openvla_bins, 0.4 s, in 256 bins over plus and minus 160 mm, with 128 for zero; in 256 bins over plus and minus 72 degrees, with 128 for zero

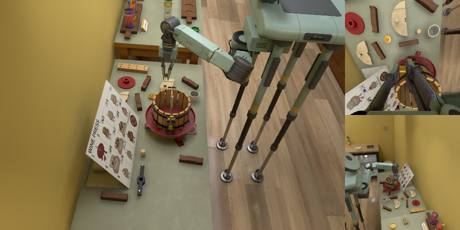R -30 -219 1436, -8 72 69, 98 20 -9, 17. Base. Camera 1180, 6 -66 -74

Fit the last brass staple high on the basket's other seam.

148 151 112 129 119 118 0 128 128 128
